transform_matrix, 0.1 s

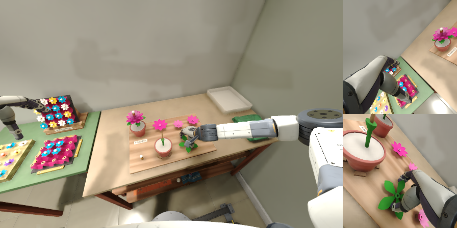R 499 -101 37, 0 0 -100, 85 53 0, 68, tips 15 5 124, 24 88 125, 7 88 125, -10 41 62, -21 40 56. L 403 477 334, 0 0 -100, -100 0 0, 96, tips 15 12 123, 21 -106 124, 4 -106 125, -13 -107 122, -28 -104 102. Base. Head -1 45. Camera 131 -1 639, 71 -1 -71, -2 -100 0
right matrix: -0.531 0.847 -0.004 0.499 0.847 0.531 0.000 -0.101 0.002 -0.003 -1.000 0.037; gripper: 0.068; thumb: 0.015 0.005 0.124; index: 0.024 0.088 0.125; middle: 0.007 0.088 0.125; ring: -0.010 0.041 0.062; little: -0.021 0.040 0.056
left matrix: 0.000 -1.000 0.000 0.403 -1.000 0.000 0.000 0.477 0.000 0.000 -1.000 0.334; gripper: 0.096; thumb: 0.015 0.012 0.123; index: 0.021 -0.106 0.124; middle: 0.004 -0.106 0.125; ring: -0.013 -0.107 0.122; little: -0.028 -0.104 0.102
base: 0.000 0.000 0.000
head: -0.017 0.786

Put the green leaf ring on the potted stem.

right matrix: -0.532 0.847 -0.003 0.499 0.847 0.532 0.000 -0.101 0.002 -0.003 -1.000 0.045; gripper: 0.064; thumb: 0.015 0.008 0.124; index: 0.024 0.087 0.125; middle: 0.007 0.087 0.125; ring: -0.010 0.041 0.063; little: -0.021 0.040 0.057
left matrix: 0.000 -1.000 0.000 0.403 -1.000 0.000 0.001 0.477 -0.001 0.000 -1.000 0.334
head: -0.015 0.786
